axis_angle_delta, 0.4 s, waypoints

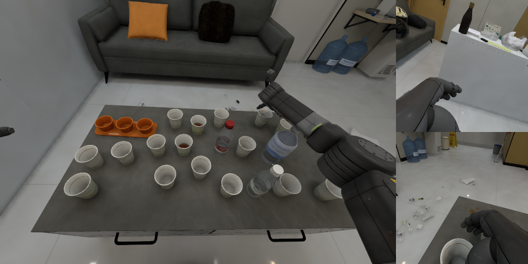R 819 -482 568, 51 -6 -86, -11 -99 0, 86, tips 15 -3 125, 21 98 125, 4 97 125, -12 98 122, -28 98 106. L 500 321 824, 80 22 -56, 27 -96 0, 96, tips 15 12 123, 21 -106 124, 4 -106 125, -13 -107 122, -28 -104 102. Base. Camera 329 -15 1030, 61 -15 -78, -14 -99 8

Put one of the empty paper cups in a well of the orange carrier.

right position: 0.1 -0.1 -3.3; rotation: 0.70 -0.08 0.71 0.7; gripper: 8.3; thumb: 0.0 0.1 0.0; index: 0.0 -0.3 0.0; middle: 0.0 -0.3 0.0; ring: 0.0 -0.3 0.0; little: 0.0 0.1 0.0
left position: 0.0 0.0 0.0; rotation: -0.50 -0.86 0.07 0.1
